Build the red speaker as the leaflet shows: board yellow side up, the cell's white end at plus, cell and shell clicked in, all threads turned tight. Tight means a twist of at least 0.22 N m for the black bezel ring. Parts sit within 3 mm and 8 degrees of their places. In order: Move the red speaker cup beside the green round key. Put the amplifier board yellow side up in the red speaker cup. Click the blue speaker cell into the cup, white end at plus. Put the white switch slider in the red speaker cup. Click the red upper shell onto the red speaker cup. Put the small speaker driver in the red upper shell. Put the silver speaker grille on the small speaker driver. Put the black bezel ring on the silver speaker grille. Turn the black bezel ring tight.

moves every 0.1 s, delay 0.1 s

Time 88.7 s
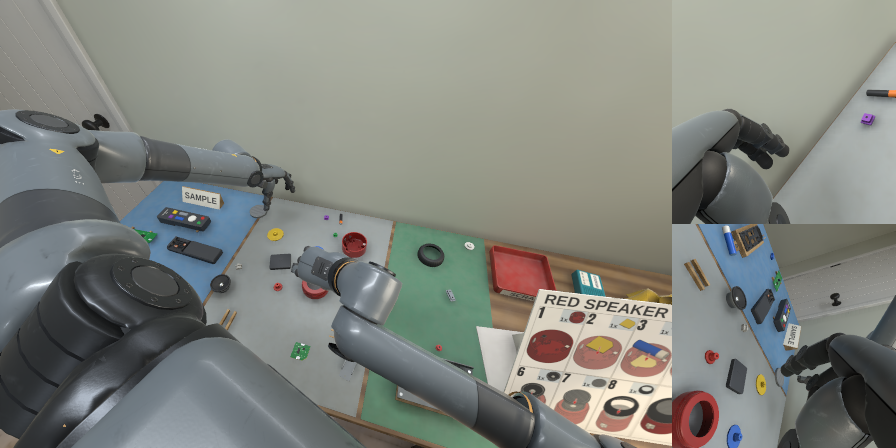C548 R489633332510585551408489537071t517487622i529605624m506544575r487540567e576605245 L454646413500600501442500419089t517506624i528400625m506400624r487460566e408550325

R478530460472504507500e484511494
R481522463476502505500e486509495
R484515469480501504500e488507496
R488510476485500503500e491505497
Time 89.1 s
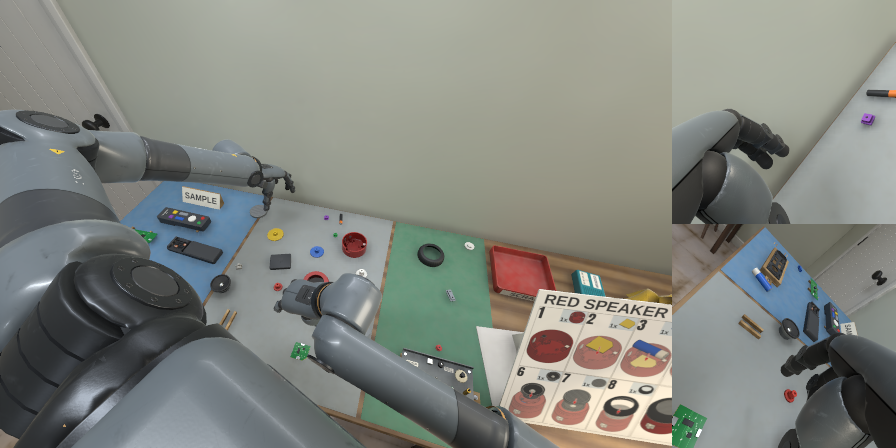C548 R479646314503599514411496545071t517487622i529605624m506544575r487540567e569610242 L454646413500600501442500419089t517506624i528400625m506400624r487460566e408550325

R492507483489500502500
R495503490494500501500
R498500496
hold
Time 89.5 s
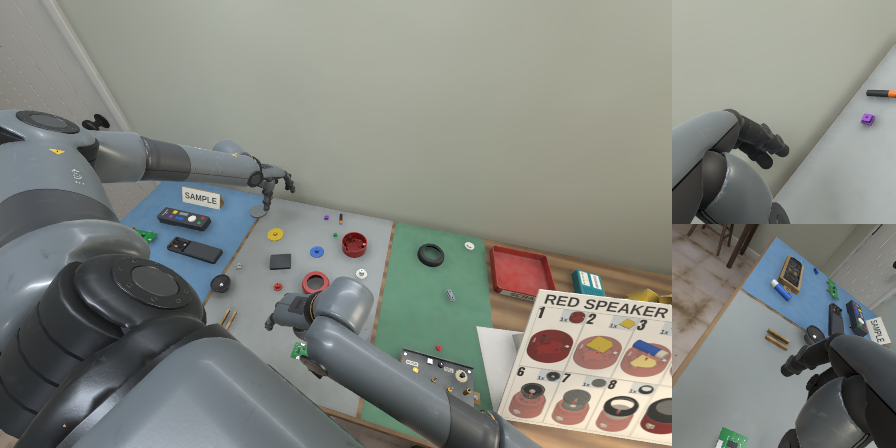C548 R476648307500600500411500545071t517487622i529605624m506544575r487540567e566612241 L454646413500600501442500419089t517506624i528400625m506400624r487460566e408550325

hold
R500517500t500503501i499492502
R500534500t500508502i499487502
R501537500t500512502i499484499
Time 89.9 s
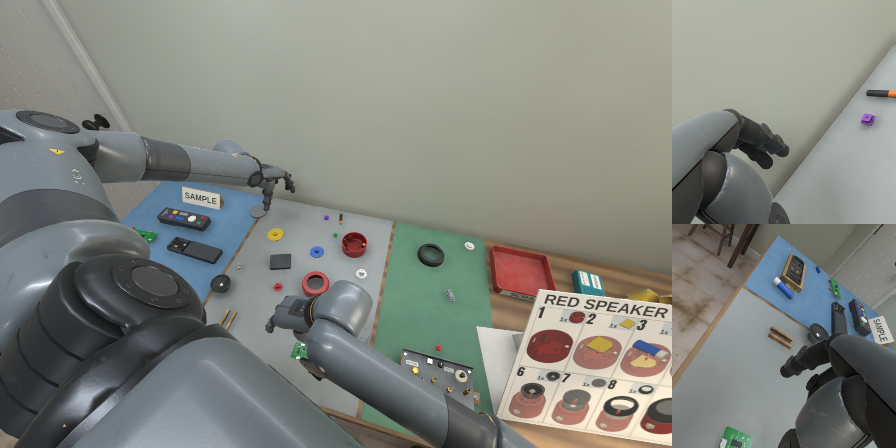C548 R476653307500600500411500545068t517488622i529601625m506544575r487540567e566612241 L454646413500600501442500419089t517506624i528400625m506400624r487460566e408550325

R501529500t500510501i499488496
R500521500t500510498i499490490
R500514500t500510493i499490486
Rt500511488i500496493
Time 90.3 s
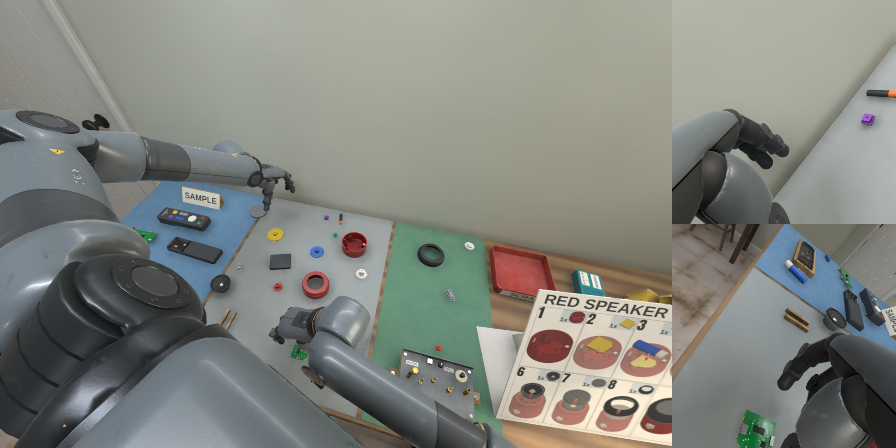C548 R476665307500600500411500545045t517502623i527583619m506544575r487540567e564614238 L453646413500600501442500419089t517506624i528400625m506400624r487460566e408550325

R500502500t500511485i500497493
R500500500t500508496i500498499r500500499
Rt500513501i499486493m500500498r500500497
Rt500501498i500499499m500499500r500500499
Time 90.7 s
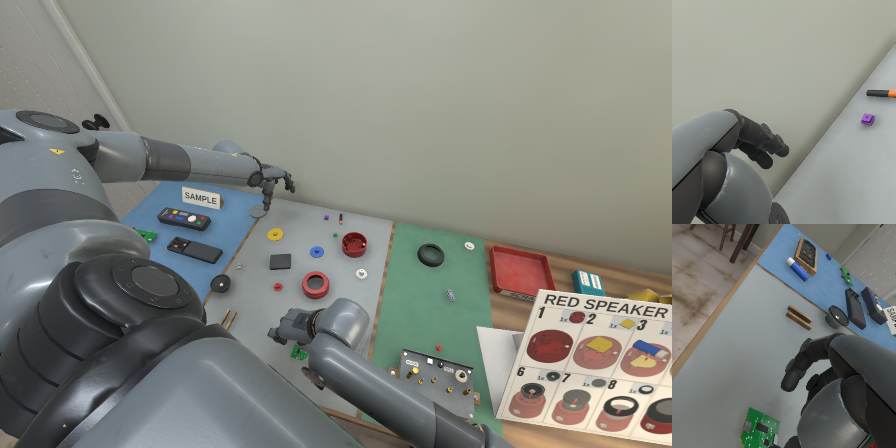C548 R476666307500600500411500545030t517515611i527578610m506544575r487540567e564614238 L453646413500600501442500419089t517506624i528400625m506400624r487460566e408550325

Rt501507495i500493497m500500499
R501503500t500495495i501507501m500500501r500500502
R503510499
R504515499500501500500
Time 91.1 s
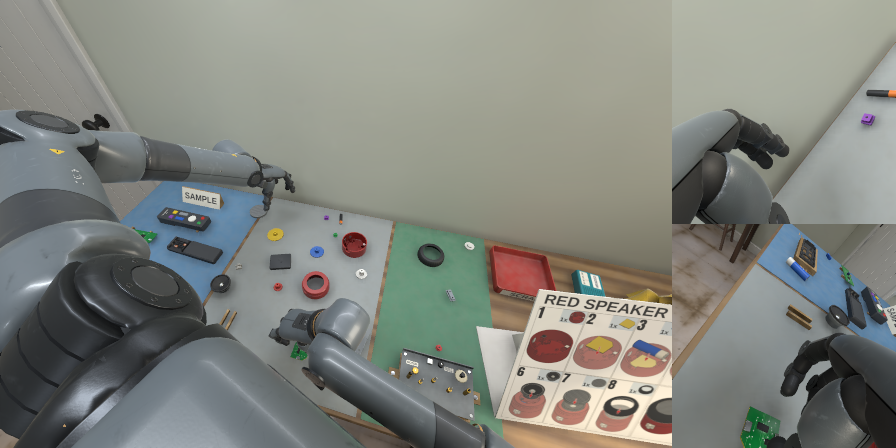C548 R476667307500600500411500545023t518519608i526574608m506544574r487540566e564614238 L454646413500600501442500419089t517506624i528400625m506400624r487460566e408550325

R503516500
R501514500
R500511500
R500507500
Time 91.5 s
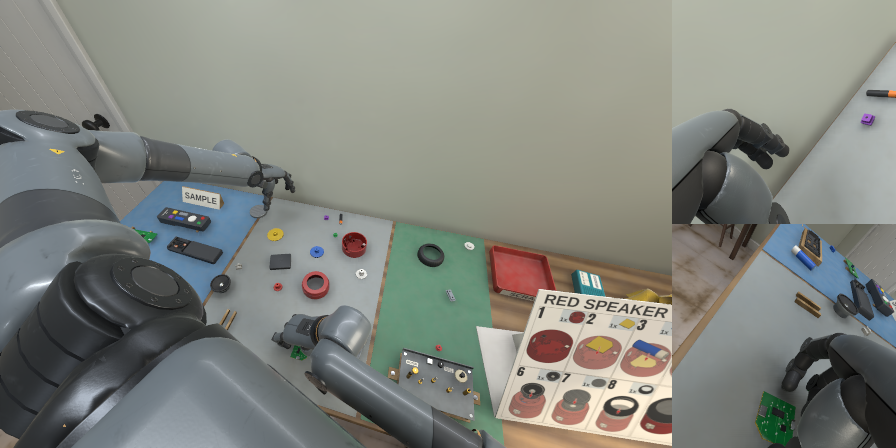C548 R477673307500600500411500546029t517515608i527578609m506544575r487540567e563615237 L454646413500600501442500419089t517506624i528400625m506400624r487460566e408550325

hold
R501503499
Rt500503500i500498500
Rt500505500i500495500
hold
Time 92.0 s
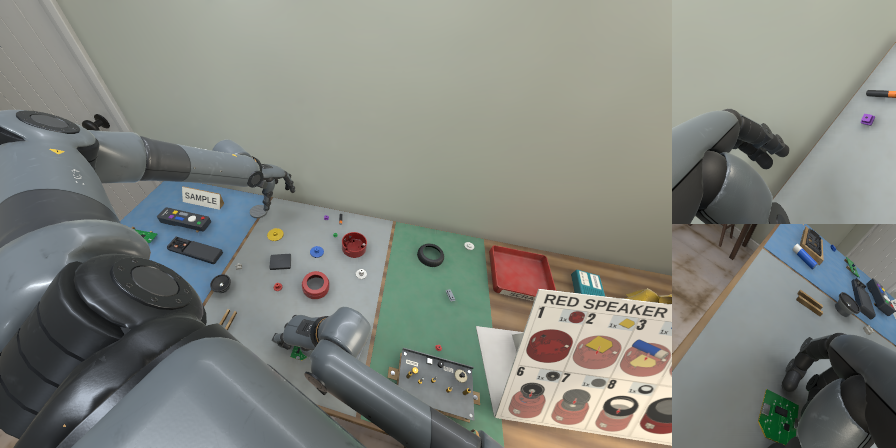C548 R477674307500600500411500546028t517516608i527577609m506544575r487540567e563615237 L453646413500600501442500419089t517506624i528400625m506400624r487460566e408550325

Rt500505500i499495500
Ri499496500
Ri499496500
Rt500503500i499496500
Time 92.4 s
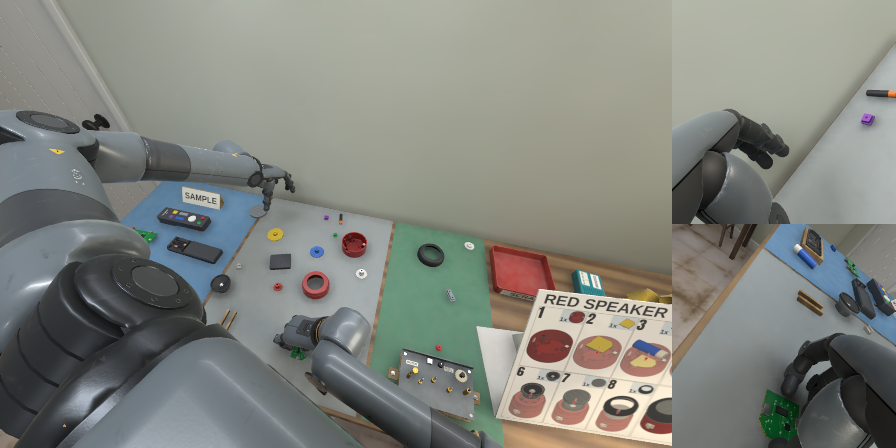C548 R477674307500600500411500546021t517520607i526571608m506544575r487540567e563615237 L454646413500600501442500419089t517506624i528400625m506400624r487460566e408550325

Ri500496501
R500502500t500503501i500496501
Rt501500500i500499500
Rt501503500i500498499m500500497r500500497
hold
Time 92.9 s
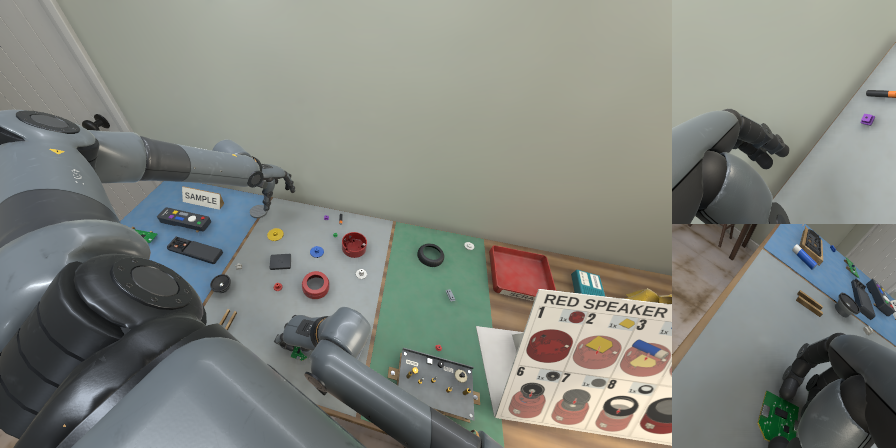C548 R477674307500600500411499546019t517521608i526568609m506544575r487540567e563615237 L453646413500600501442500419089t517506624i528400625m506400624r487460566e408550325

Rt500504499i500496499m500500497r500500497
Rm500500497r500500497
hold
Rm500500497r500500497
hold
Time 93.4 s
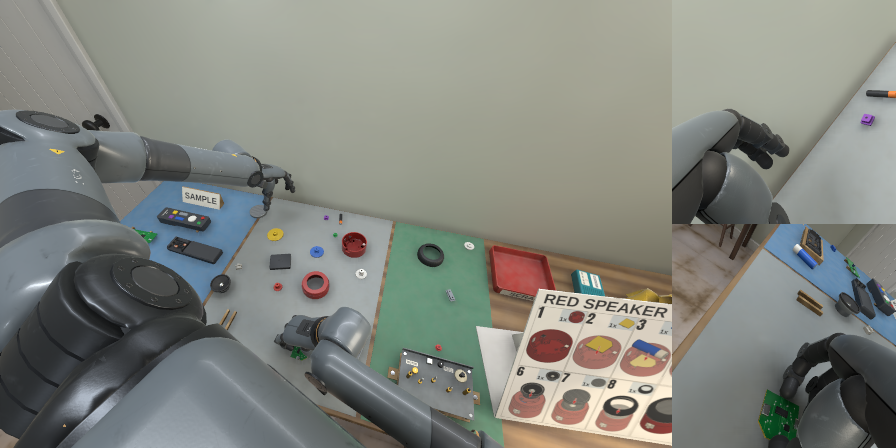C548 R477674307500600500411500546019t517521608i526569609m506544570r487540562e563615237 L453646413500600501442500419089t517506624i528400625m506400624r487460566e408550325

Rm500500497r500500497
Lt500501500i500499500m500506500
Rm500500497r500501498 Lt500503499i500497499m500525494
Lt500505499i500496499m500548474
Lt500505498i500495499m500547457
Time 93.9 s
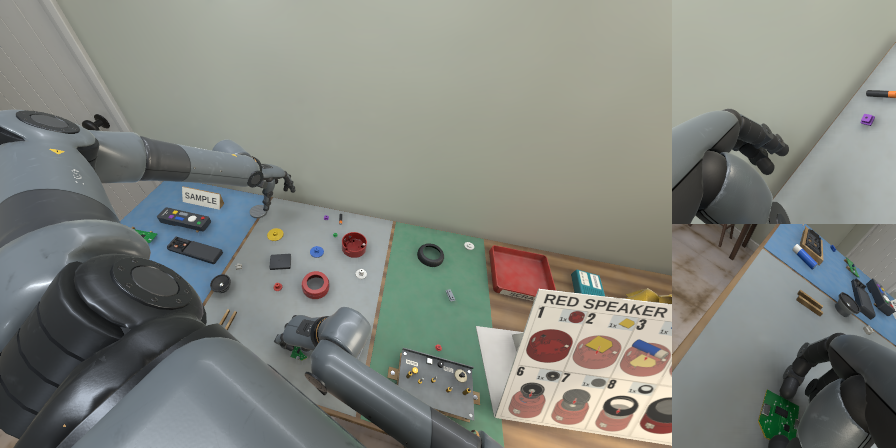C548 R477674307500600500411500546019t517521608i526569609m506544566r487541559e563615237 L453646413500600501442500419084t517508623i529399625m506416622r487460566e408550325

Lm500530462
hold
Lt500501500m500503493
Lm500501494
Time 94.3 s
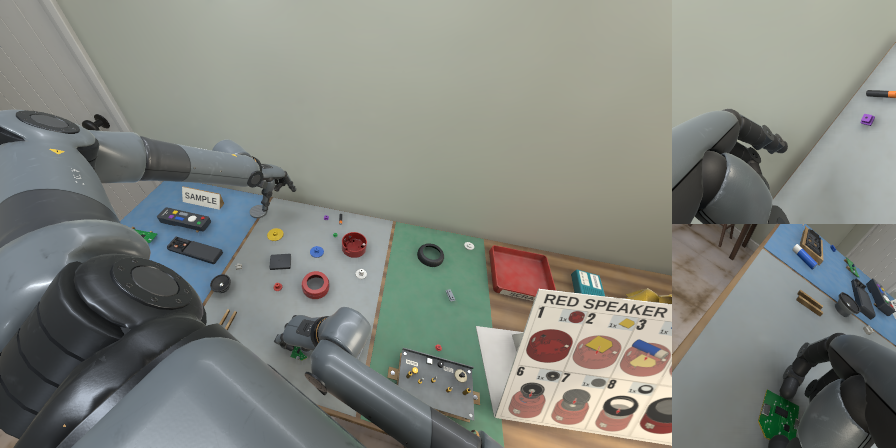C548 R477674307500600500411500546019t517521608i526569609m506544565r487541558e563615237 L453646413500600501442500419069t517512622i529396624m506456581r487460566e408550325

hold
L500500500500500499500m500500496
L503500501501500498500
L509499501503501496500
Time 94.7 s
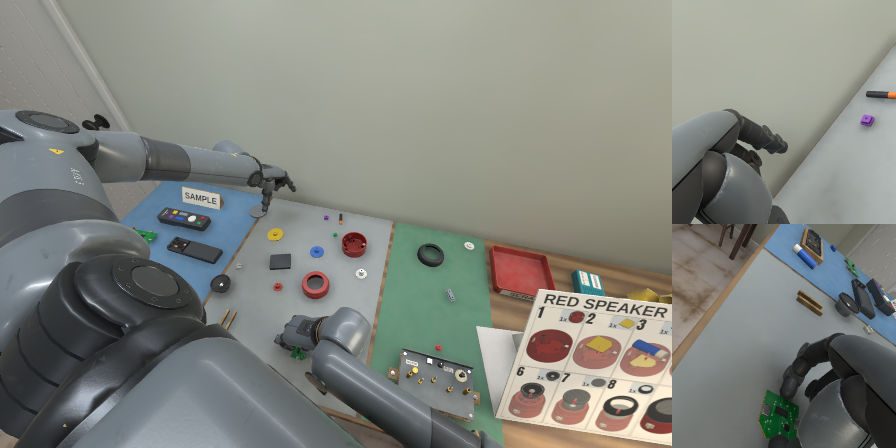C548 R477674307500600500411500546019t517521608i526569609m506544565r487541558e563615237 L454646413501600501442501419070t516513622i529396624m506456575r487460566e408550325

L517498500505501493500e497505498
L523495499506502489500e494507496
Re500500500 L529492496507503485500e494509494
Re500499499 L534487493508503481500e492510492
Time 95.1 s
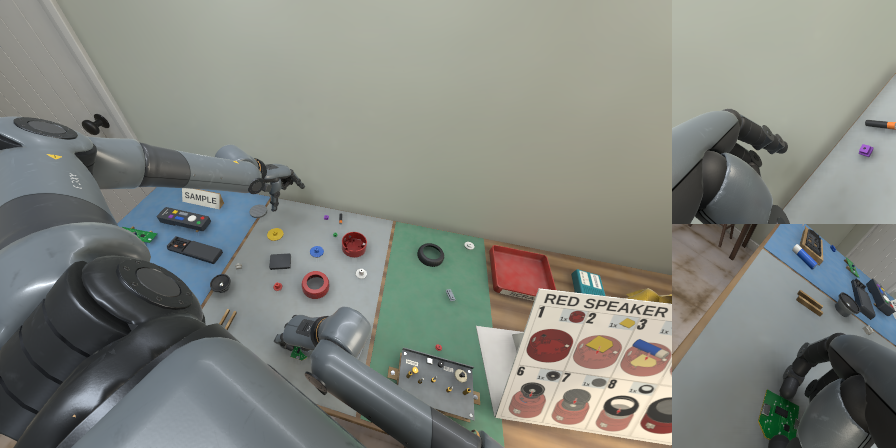C548 R477674307500600500411500546019t517521608i526569609m506544565r487541558e563615237 L462644413513599508441515421070t516513622i529396624m506456575r487460566e407551324

Re499500498 L538482488509505478500e491511491
L539474482509506475500e490510489
L539467475507509473500e489509487
L537461467506511471500e487510484
